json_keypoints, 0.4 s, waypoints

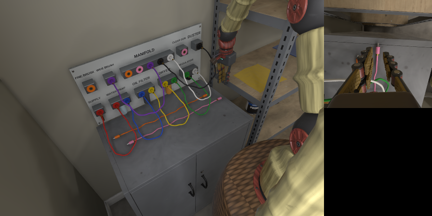R 664 -254 141, 4 -8 -100, -97 -24 -2, 23. Base. Camera -45 309 781, 71 -19 -68, -36 -93 -11
{"arm": {"points": [659.0, -244.0, 260.0, 684.6, -249.0, 140.9, 643.2, -259.3, 140.1]}, "base": [0.0, 0.0, 0.000]}

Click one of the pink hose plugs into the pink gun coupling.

{"arm": {"points": [659.2, -248.7, 179.8, 687.1, -255.5, 61.4, 645.0, -261.8, 59.5]}, "base": [0.0, 0.1, 0.000]}
